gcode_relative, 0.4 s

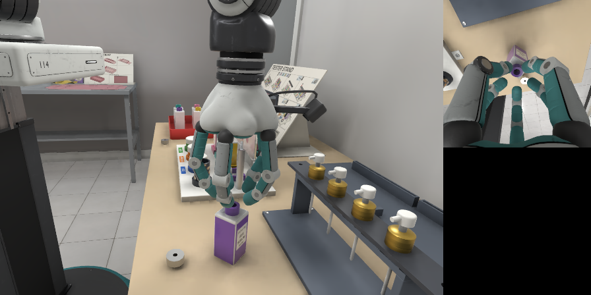R 568 -255 117, 0 0 -100, -79 -61 0, 34, tips 0 -25 147, 24 -8 147, 15 21 147, -15 20 147, -24 -8 147. Base. Camera 568 -597 299, -5 94 -33, 100 7 3

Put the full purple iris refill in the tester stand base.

G91 G1 X0.1 Y0.4 Z-13.0 A0.0 B0.0 C0.0 S34.3
